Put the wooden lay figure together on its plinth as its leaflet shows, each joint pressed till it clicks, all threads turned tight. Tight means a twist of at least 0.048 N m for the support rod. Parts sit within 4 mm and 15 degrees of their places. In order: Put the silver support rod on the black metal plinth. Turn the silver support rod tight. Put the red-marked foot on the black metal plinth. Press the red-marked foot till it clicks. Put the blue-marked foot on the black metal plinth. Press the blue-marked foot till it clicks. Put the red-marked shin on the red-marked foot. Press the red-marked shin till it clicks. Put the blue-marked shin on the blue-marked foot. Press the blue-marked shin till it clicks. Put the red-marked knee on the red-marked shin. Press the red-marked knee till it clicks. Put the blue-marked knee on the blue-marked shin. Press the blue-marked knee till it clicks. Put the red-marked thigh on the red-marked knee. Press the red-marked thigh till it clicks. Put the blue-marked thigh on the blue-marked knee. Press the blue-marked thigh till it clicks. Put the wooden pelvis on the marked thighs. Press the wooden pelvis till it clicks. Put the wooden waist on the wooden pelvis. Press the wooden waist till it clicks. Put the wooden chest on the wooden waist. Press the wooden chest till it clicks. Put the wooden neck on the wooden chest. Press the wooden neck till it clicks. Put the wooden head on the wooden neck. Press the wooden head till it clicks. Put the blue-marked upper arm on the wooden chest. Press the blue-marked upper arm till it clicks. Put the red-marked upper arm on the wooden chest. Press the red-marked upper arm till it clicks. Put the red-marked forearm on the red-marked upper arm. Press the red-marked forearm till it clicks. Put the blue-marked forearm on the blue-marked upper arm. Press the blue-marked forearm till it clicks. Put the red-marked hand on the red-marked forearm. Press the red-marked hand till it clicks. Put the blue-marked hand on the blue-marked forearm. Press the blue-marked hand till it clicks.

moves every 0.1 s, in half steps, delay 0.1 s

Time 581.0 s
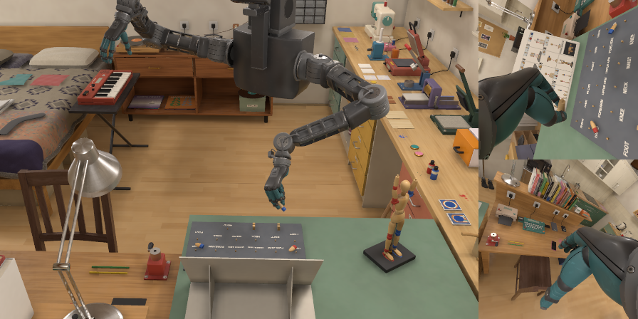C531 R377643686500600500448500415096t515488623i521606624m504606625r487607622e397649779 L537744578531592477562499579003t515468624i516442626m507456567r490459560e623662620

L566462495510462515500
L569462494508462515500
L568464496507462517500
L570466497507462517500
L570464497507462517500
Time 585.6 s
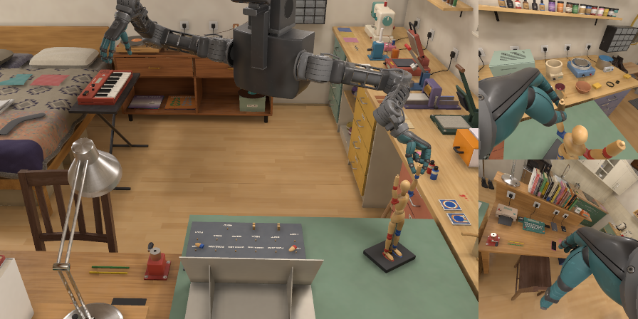C531 R377643686500600500448500415096t515488623i521606624m504606625r487607622e397648779 L648704567493580440401501513003t515468624i516442626m507456567r490459560e660670684

L500510500
L500508500
hold
hold
hold
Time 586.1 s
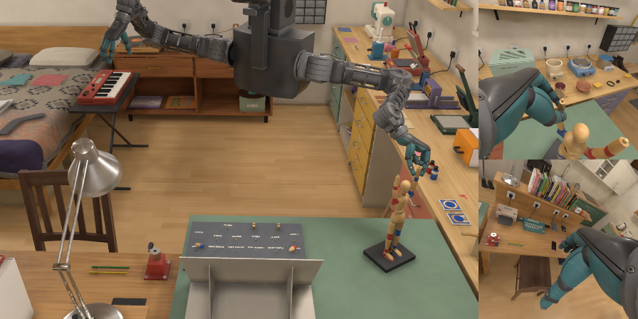C531 R377643686500600500448500415096t515488623i521606624m504606625r487607622e397648779 L648705567493580440401501513003t515468624i516442626m507456567r490459560e660670684

Lt500497499i500502499
Lt500499500i500501500
Lt500502500i500498500
Lt500504500i500496500
Lt500506500i499493500m500500501r500500501
Li499494500m500500502r500501503
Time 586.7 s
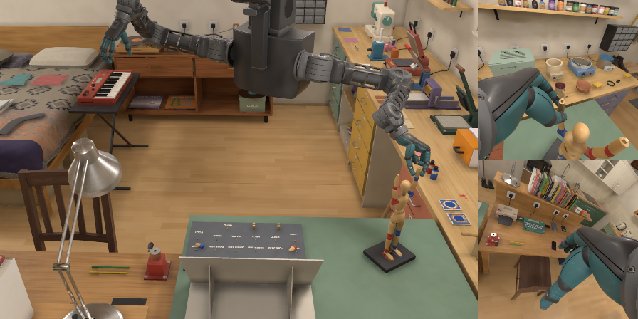C531 R377643686500600500448500415096t515488623i521606624m504606625r487607622e397648779 L648706567493580440401501513007t515470624i516439626m507456567r490459560e660670684

Lt500501500m500499504r500501504
Lr500501504
L500498504m499499503r500500503
L501492514i500501500
L503474520m500500502r500500501
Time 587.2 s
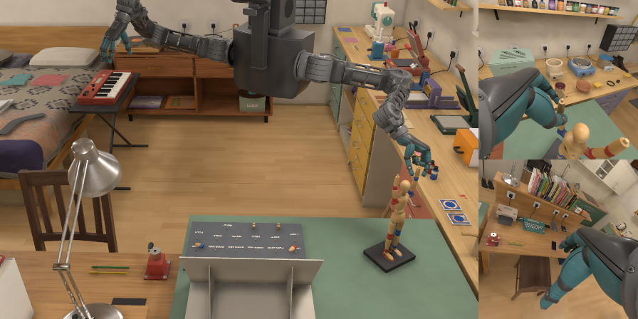C531 R377643686500600500448500415096t515488623i521606624m504606625r487607622e397648779 L648705568493580440401501513013t515472624i515434626m506456572r490460565e660671685

L502448517
L502436513
L499444506m500501501e500502500
L499462502e498508495
Le500502496
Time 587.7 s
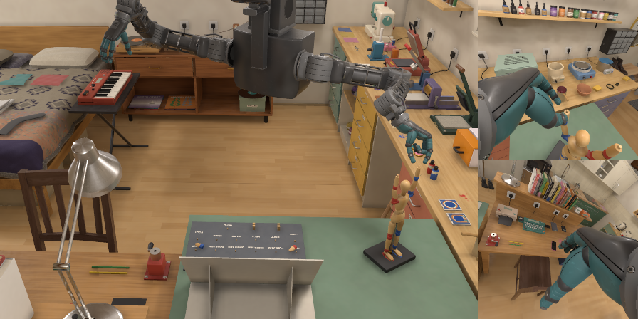C531 R377643686500600500448500415096t515488623i521606624m504606625r487607622e397648779 L648693571493580440401501513012t515472624i515435626m507456573r490460566e660671687

L501494498m500500501
hold
hold
Li500499500
Lt512494500i500494501m499501504r500500501
Lt536479493i500465498m498491529r500503513
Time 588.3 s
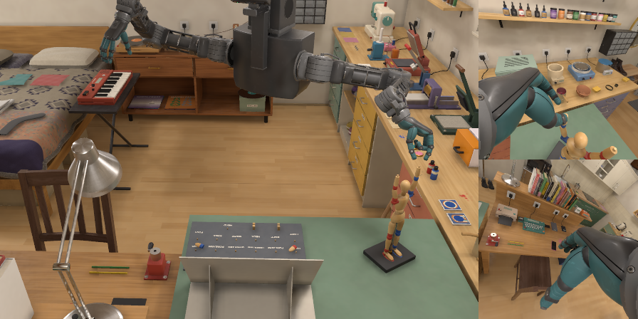C531 R377643686500600500448500415096t515488623i521606624m504606625r487607622e397649779 L648692571493580440401501513012t515472624i515434626m507457575r490460566e661671686

Lt549460479i504440486m496450551r497479545
Lt540446463i510434473m496405533r494429550
Lt508442455i509458477m499404503r493398520
Lt492459466i508481485m502439481r495417491
Lt488479483i504493493
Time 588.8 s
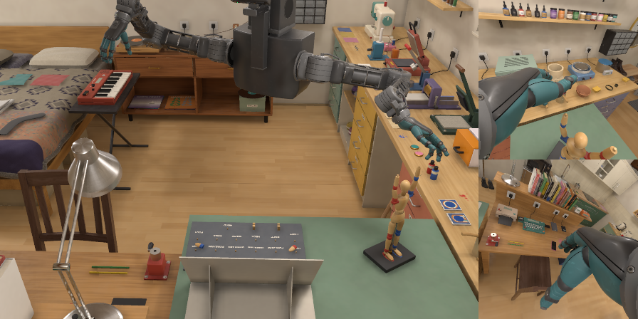C531 R377643686500600500448500415096t515488623i521606624m504606625r487607622e397649779 L648692571493580440401501513032t567409584i524362603m503362616r483380616e661671686

Lt493492494i502495495m501490491
Lt496498499m500494493r500494494
L501498498504502497500t497499501
L504498493508504493500t499500501m500498497
L508504486517506484500m500497497
